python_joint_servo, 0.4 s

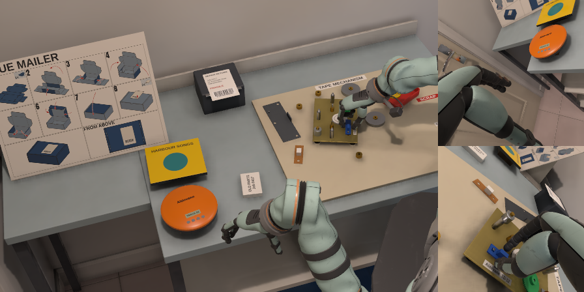R joints -21 61 -1 113 63 -42 16, 340 -423 44, 9 1 -100, 98 20 9, 6, tips 13 26 105, 13 53 106, 6 37 56. L joints 19 -6 -19 131 43 -146 73, 391 102 194, 0 0 -100, -100 0 0, 81, tips 13 10 103, 18 -89 104, 3 -89 105. Torso joints 329. Base. Camera 83 775 1222, 33 -62 -71, -92 -39 -8
right.servo_j([-0.368, 1.056, -0.022, 1.966, 1.094, -0.731, 0.271])
right.gripper.move(0.006)
right.move_thumb(0.013, 0.026, 0.105)
right.move_index(0.013, 0.053, 0.106)
right.move_middle(0.006, 0.037, 0.056)
left.servo_j([0.324, -0.102, -0.329, 2.286, 0.744, -2.549, 1.275])
left.gripper.move(0.081)
left.move_thumb(0.013, 0.010, 0.103)
left.move_index(0.018, -0.089, 0.104)
left.move_middle(0.003, -0.089, 0.105)
torso.move(0.329)
base.move(0.000, 0.000, 0.000)

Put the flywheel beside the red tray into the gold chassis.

right.servo_j([-0.376, 1.077, -0.003, 1.989, 1.107, -0.746, 0.294])
right.gripper.move(0.007)
right.move_thumb(0.013, 0.025, 0.105)
right.move_index(0.013, 0.054, 0.106)
right.move_middle(0.006, 0.036, 0.062)
